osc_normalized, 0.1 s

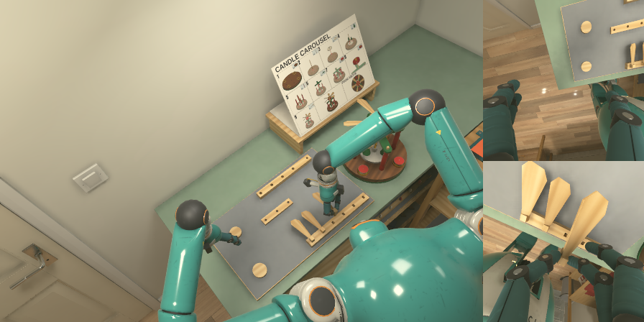R 323 7 126, -19 -6 -98, 69 -71 -9, 22, tips 0 -13 145, 12 41 146, -12 12 147. L 270 418 313, 1 1 -100, 0 -100 -1, 126, tips 0 75 145, 12 -74 147, -12 -74 147. Base. Camera -156 355 1286, 57 -10 -82, -37 -92 -14

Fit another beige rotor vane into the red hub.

[0.004, -0.006, 0.119, 0.000, 0.000, 0.000, 0.89, 0.000, 0.000, 0.000, 0.000, 0.000, 0.000, 0.000, 0.000, 0.000, 0.000, 0.000, 0.000, 0.000, 0.000, 0.000, -1.00, 0.000, 0.000, 0.000, 0.000, 0.000, 0.000, 0.000, 0.000, 0.000, 0.000, 0.000, 0.000]
